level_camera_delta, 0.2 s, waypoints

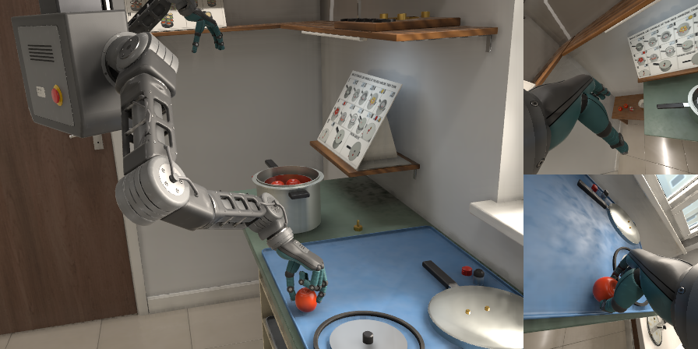R 68 646 1067, -6 98 -20, 97 1 -24, 28, tips 15 16 124, 15 75 125, 7 44 66, -10 41 59. L -194 125 1858, 0 100 0, -74 0 -67, 96, tips 15 12 123, 21 -106 124, 4 -106 125, -13 -107 122. Base. Camera 687, -2 31 95, 100 6 0

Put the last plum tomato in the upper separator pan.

R499493501500500500485t501511499i501488498m500500498r500501498 L500500500 B500500500
